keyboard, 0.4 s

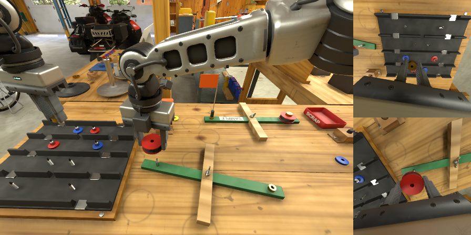R -64 295 275, -1 100 0, 97 1 -23, 54. L -297 221 294, 0 100 0, -97 0 23, 21. Base. Camera 412, 0 61 79, 100 0 0

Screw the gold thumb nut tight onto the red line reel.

R> d2 f33 w1 x10 L> x20
